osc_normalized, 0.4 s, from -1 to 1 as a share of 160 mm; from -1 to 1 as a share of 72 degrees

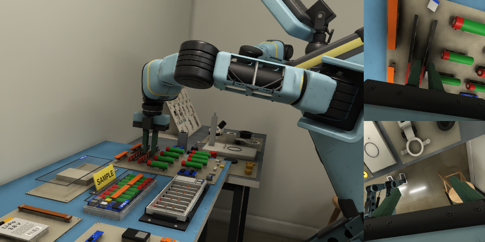R 305 -546 205, 0 0 -100, 0 -100 0, 110. L 591 183 33, 0 0 -100, -99 -14 0, 16. Base. Camera 80 1151 341, 38 -91 -18, -91 -40 9

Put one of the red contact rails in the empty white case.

[0.000, 0.000, 0.000, 0.000, 0.000, 0.000, -1.00, 0.000, 0.000, 0.000, 0.000, 0.000, 0.000, 0.99, 0.000, 0.000, 0.000]
